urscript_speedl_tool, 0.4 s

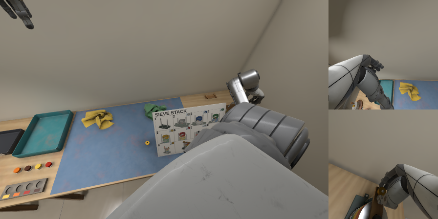R 545 599 533, 0 100 1, 100 0 -1, 23, tips 15 31 133, 25 70 135, 7 71 135, -12 64 131. L -396 113 427, 0 100 0, 69 0 -73, 104, tips 9 10 133, 25 -112 135, 6 -113 135, -11 -113 131. Base. Head -43 52. Camera 783, 0 79 62, 100 0 0

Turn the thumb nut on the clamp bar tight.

speedl(in_tool([-0.002, 0.000, -0.001, 0.01, 0.00, -1.52]), a=5) # right
rq_move(189) # right
set_thumb([-0.001, -0.006, 0.001]) # right
set_index([0.001, 0.005, 0.000]) # right
set_middle([0.000, 0.006, 0.001]) # right
set_ring([0.000, 0.006, 0.000]) # right
speedl(in_tool([-0.001, 0.003, -0.002, 0.00, 0.00, 0.00]), a=5) # left
rq_move(0) # left
set_thumb([0.000, 0.000, 0.000]) # left
set_index([0.000, 0.000, 0.000]) # left
set_middle([0.000, 0.000, 0.000]) # left
set_ring([0.000, 0.000, 0.000]) # left
set_base([0.000, 0.000, 0.000])
set_head([0.00, 0.00])
